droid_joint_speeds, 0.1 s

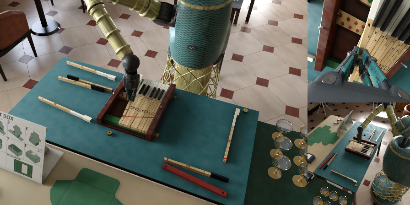R joints 138 45 32 124 -74 -57 55, 615 -249 920, 5 -1 -100, -6 100 -1, 11. Torso joints 587. Base. Camera 1642 158 2050, -66 -18 -73, -28 96 2

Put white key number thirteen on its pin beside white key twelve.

[0.03, 0.08, -0.16, 0.02, -0.12, 0.14, 0.37, 1.00, 0.000, 0.000, 0.000, 0.00]
